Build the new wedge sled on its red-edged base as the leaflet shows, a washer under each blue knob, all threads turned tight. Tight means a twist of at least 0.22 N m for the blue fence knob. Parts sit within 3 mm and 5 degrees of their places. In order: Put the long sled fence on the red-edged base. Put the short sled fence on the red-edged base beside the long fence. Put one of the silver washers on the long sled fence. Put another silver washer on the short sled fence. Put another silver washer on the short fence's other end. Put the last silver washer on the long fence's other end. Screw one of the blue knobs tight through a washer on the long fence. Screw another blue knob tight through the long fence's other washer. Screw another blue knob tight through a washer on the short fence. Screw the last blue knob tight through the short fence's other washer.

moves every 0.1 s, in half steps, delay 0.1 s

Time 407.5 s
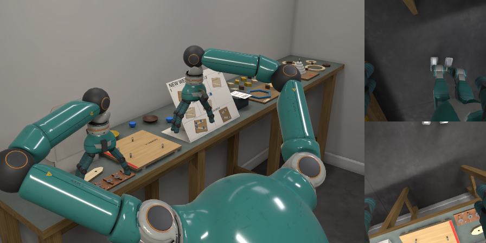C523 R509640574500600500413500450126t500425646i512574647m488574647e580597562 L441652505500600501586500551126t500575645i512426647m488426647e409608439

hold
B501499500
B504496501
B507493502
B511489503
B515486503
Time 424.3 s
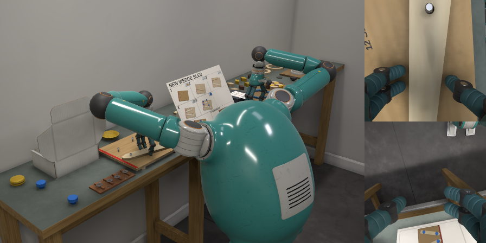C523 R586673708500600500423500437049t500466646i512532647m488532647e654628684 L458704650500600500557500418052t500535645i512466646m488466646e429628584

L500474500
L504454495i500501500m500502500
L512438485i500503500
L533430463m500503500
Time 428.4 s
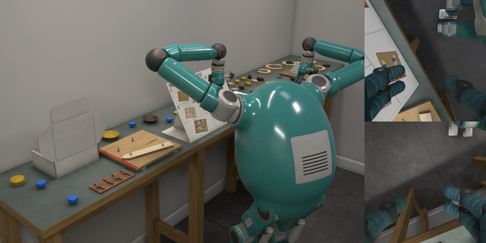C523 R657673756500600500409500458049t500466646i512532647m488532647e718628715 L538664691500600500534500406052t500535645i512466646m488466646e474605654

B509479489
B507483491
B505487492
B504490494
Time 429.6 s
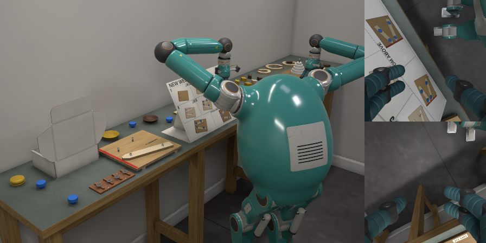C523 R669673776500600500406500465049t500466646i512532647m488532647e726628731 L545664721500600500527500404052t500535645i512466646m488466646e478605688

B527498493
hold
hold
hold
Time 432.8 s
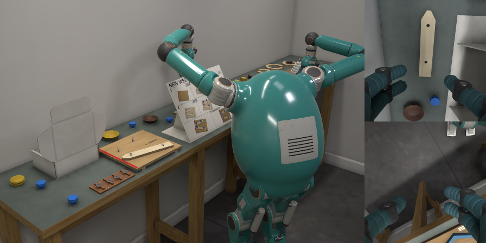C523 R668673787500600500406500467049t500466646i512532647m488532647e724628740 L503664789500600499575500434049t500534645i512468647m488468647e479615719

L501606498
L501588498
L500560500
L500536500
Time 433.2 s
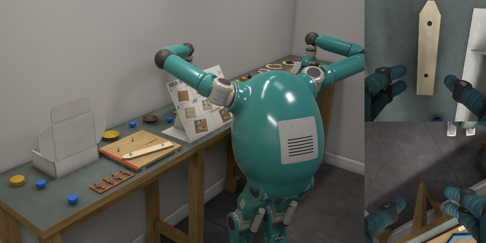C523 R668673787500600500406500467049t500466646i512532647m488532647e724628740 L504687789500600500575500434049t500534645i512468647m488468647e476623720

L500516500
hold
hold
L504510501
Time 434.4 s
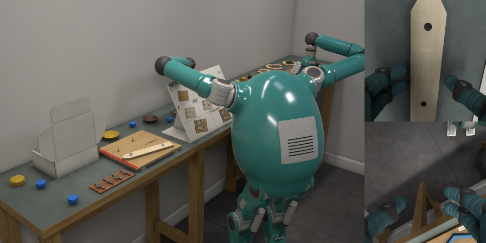C523 R668673787500600500406500467049t500466646i512532647m488532647e724628740 L506706790500600500575500433049t500534645i512468647m488468647e476632723

L500514500
L500508500
L500502500
Lt500496500i500504500m500505500
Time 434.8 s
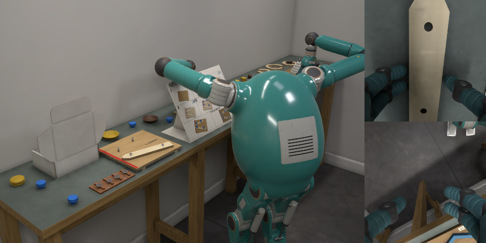C523 R668673787500600500406500467049t500466646i512532647m488532647e724628740 L506709790500600500575500433049t500534645i512468647m488468647e476633724

Lt500495500i500505500
Lt500495500i500505500m500505500
Lt500495500i500505500m500505500
Lt500498500i500505500m500501500
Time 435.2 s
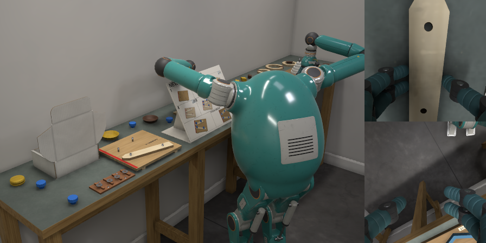C523 R668673787500600500406500467049t500466646i512532647m488532647e724628740 L506709790500600500575500433039t500529646i512472647m488472647e476633724

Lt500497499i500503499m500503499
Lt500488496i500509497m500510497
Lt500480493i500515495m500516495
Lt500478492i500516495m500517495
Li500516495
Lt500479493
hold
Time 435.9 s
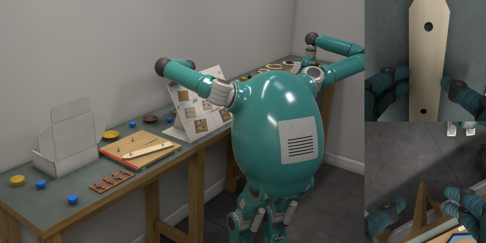C523 R668673787500600500406500467049t500466646i512532647m488532647e724628740 L506709790500600500575500433036t500527645i512474646m488474646e476633724

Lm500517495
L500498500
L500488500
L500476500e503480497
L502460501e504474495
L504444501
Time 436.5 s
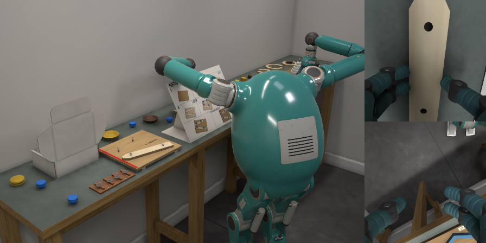C523 R668672787500600500406500467049t500466646i512532647m488532647e724628740 L506705790500600500575500433036t500527645i512474646m488474646e476631723

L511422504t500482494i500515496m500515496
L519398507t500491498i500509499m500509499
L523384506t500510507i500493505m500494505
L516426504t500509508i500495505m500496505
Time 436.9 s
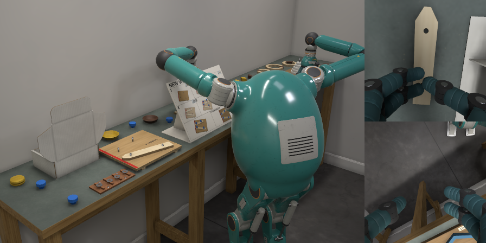C523 R668673787500600500406500467049t500466646i512532647m488532647e724628740 L509686791500600500575500433000t500504638i512492642m488492642e478624723

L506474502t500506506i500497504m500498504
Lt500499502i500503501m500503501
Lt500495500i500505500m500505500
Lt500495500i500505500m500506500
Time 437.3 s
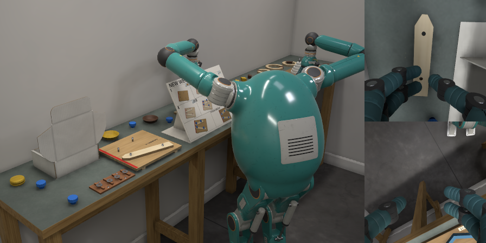C523 R668673787500600500406500467049t500466646i512532647m488532647e724628740 L510680791500600500574500433007t500512646i512488647m488489647e480621723

L501500498t500497500i500502500m500502500
L498506499t500511500i500491500m500489500
L496516499t500521500i500481500m500481500
L491534497t500523500i500479500m500477500
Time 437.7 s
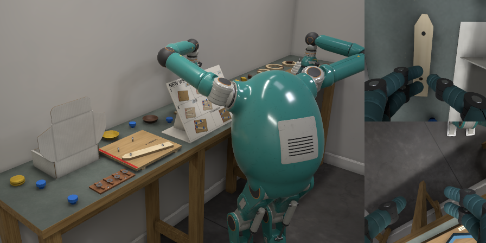C523 R668673787500600500406500467049t500466646i512532647m488532647e724628740 L510681791500600500574500433010t500514646i512486647m488487647e480621723

L487550495500502500500
L489548496i500492500
L491536497
L494518500
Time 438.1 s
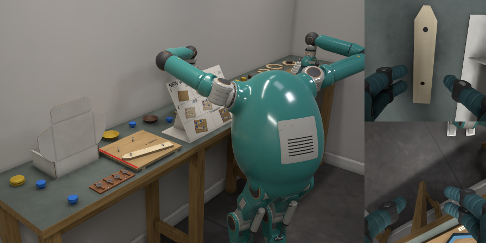C523 R668673787500600500406500467049t500466646i512532647m488532647e724628740 L508690790500600500574500433047t500533646i512469647m488468647e478625722

L498508499
hold
hold
L500500500
L500510500
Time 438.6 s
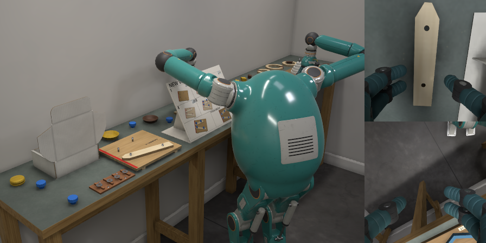C523 R668673787500600500406500467049t500466646i512532647m488532647e724628740 L507692790500600500574500433048t500534646i512468647m488468647e477626722

L500522500
L500538500
L500548500
L500548500
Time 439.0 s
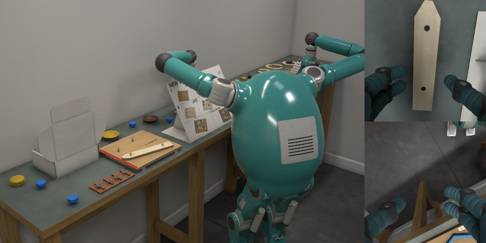C523 R668673787500600500406500467049t500466646i512532647m488532647e724628740 L507696790500600500574500433049t500534646i512468647m488468647e477628723

L500540500
L498532499e501510504
L500528500e501506503
L500520500
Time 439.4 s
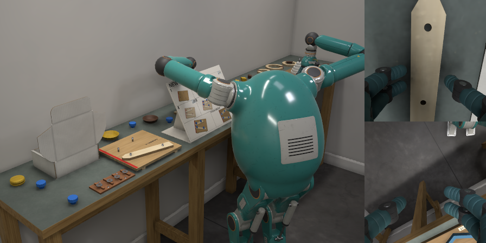C523 R668673787500600500406500467049t500466646i512532647m488532647e724628740 L507705790500600500574500433049t500534646i512468647m488468647e477632724

L500514500
L500508500
hold
hold
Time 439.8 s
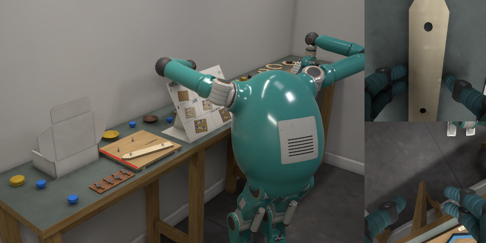C523 R668673787500600500406500467049t500466646i512532647m488532647e724628740 L507709790500600500574500433049t500534646i512468647m488468647e477633724

Lt500495500i500505500m500505500
hold
Lt500495500i500505500m500505500
Lt500494500i500505500m500506500
Lt500499500i500501500m500506500
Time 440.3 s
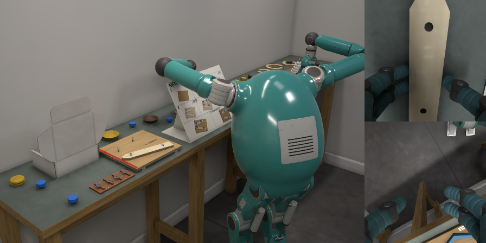C523 R668673787500600500406500467049t500466646i512532647m488532647e724628740 L507709790500600500574500433039t500529646i512472647m488472647e477633724

Lt500492497i500506498m500506498
Lt500484494i500512496m500512496
Lt500476492i500517495m500516495
Lt500478492m500516495
Li500517495m500517495
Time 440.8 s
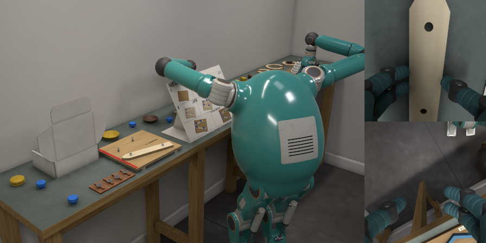C523 R668673787500600500406500467049t500466646i512532647m488532647e724628740 L507709790500600500574500433036t500527645i512474646m488474647e477633724

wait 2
L500490500
L500476500
L502458501
L504444501
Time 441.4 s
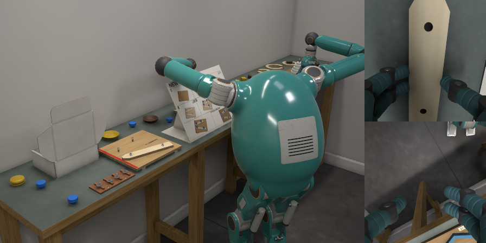C523 R668673787500600500406500467049t500466646i512532647m488532647e724628740 L507705790500600500574500433036t500527645i512474646m488474647e477632724

L509420503
L517396506
L523380506e521446501
L525374507e528442506
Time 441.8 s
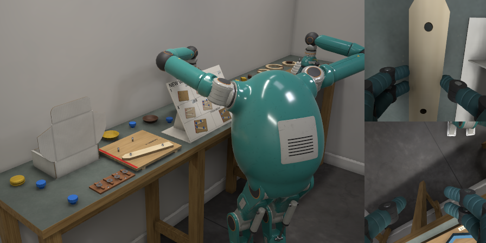C523 R668673787500600500406500467049t500466646i512532647m488532647e724628740 L510686791500600500574500433036t500527645i512474646m488474647e478626723

L525374507e531446507
L524374509e538448512
L526372509
L525378507
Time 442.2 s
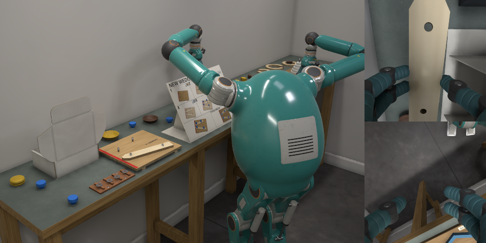C523 R668672787500600500406500467049t500466646i512532647m488532647e724628740 L515658792500600500574500433036t500527645i512474646m488474647e485613724

L523388506
L521402507
L513432505
L508458503e527476501
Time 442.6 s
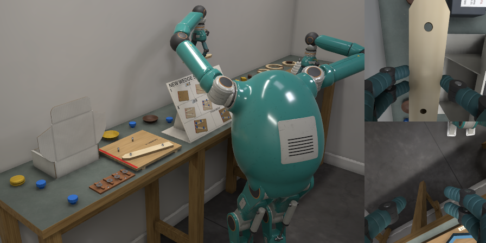C523 R668673787500600500406500467049t500466646i512532647m488532647e724628740 L520636794501600500574499432036t500527645i512474646m488474647e495604728

L502482501e514484497
hold
hold
hold
hold
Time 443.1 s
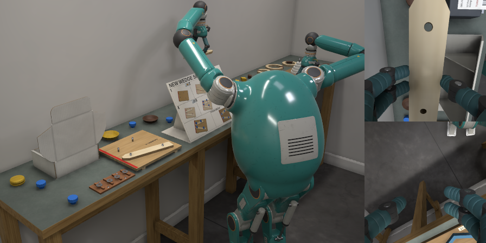C523 R668673787500600500406500467049t500466646i512532647m488532647e724628740 L521632794500600500574500432036t500527645i512474646m488474647e498601728

hold
B496500502
B484500506
B468500512
B455499517
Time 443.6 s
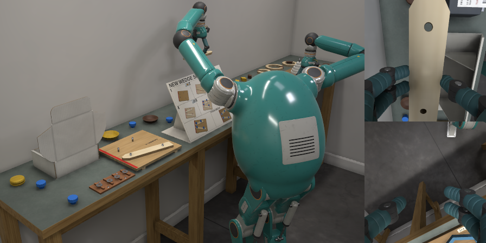C523 R667673785500600500406500466049t500466646i512532647m488532647e724628739 L520633790501600499575499433036t500527645i512474646m488474647e499601725

B449499519
B451499518
B460499515
B476499509
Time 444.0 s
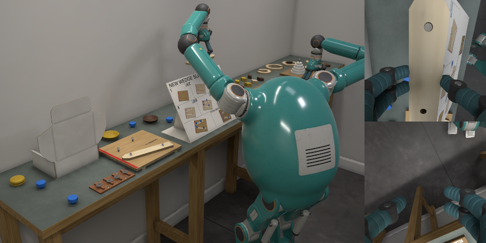C523 R670672766500600501408500461049t500466646i512532647m488532647e728628726 L523632764500600500578500437036t500527645i512474646m488474647e504601700

B491500504
B500503502
B502507505
B500511509
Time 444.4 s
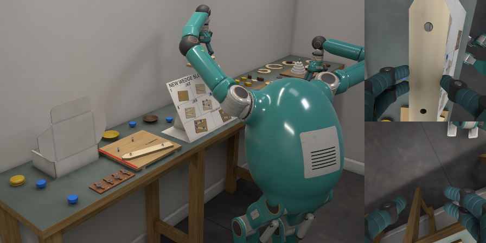C523 R669673764500600500408500460049t500466646i512532647m488532647e729628722 L522633760500600500579500439036t500527645i512474646m488474647e505601692

B498515512
B497518515
B497522518
B497525521
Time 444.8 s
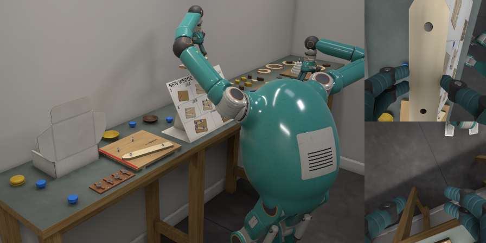C523 R659673763500600500410500456049t500466646i512532647m488532647e721628723 L512632752500600500581500442036t500527645i512474646m488474647e499601685

B496528524
B496530526
L501498498 B495533527
B495535529
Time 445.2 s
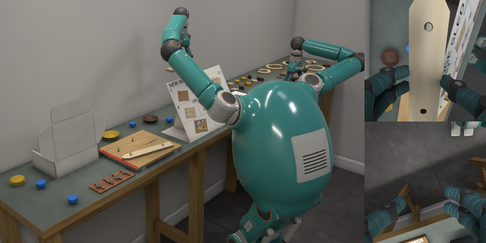C523 R640673759500600500414500450049t500466646i512532647m488532647e706628725 L494632738500600500585500448036t500527645i512474646m488474647e486601671

B495536531
B495537532
B495539532
B495538532
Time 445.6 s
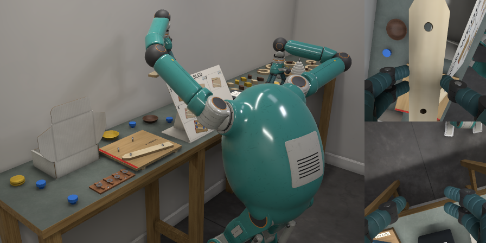C523 R616673753500600500419500442049t500466646i512532647m488532647e686628725 L473632718500600500590500456036t500527645i512474646m488474647e472601651

B495538532
B495537531
B495536530
B495535529
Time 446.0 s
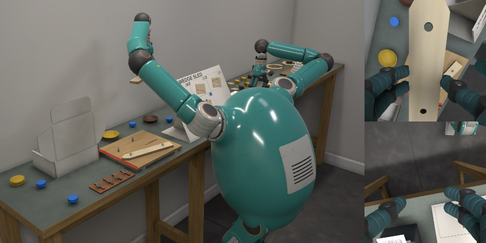C523 R592673744500600500425500434049t500466646i512532647m488532647e664628722 L453632695500600500594500465036t500527645i512474646m488474647e459601629

B496534528
B496531526
B497528524
B497525521
